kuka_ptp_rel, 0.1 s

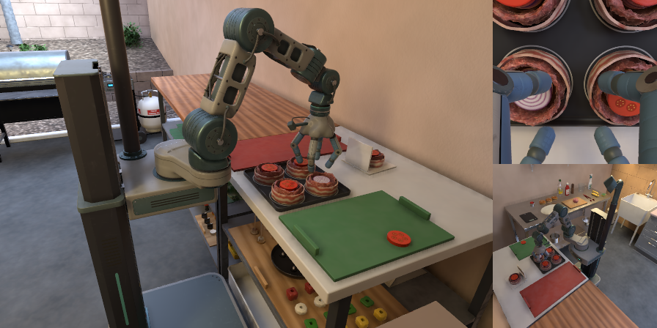R joints 70 -77 17 109 0 54 -39, 478 -112 76, 0 0 -100, 70 72 0, 71, tips 0 -45 157, 45 0 157, 0 45 157, -45 0 157. Torso joints 584. Base. Camera -99 -903 527, 35 83 -44, 92 -39 1

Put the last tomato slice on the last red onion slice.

PTP_REL {A1 1.02, A2 2.62, A3 0.80, A4 -1.22, A5 -0.02, A6 0.41, A7 -3.63}
GRIP(71.6)
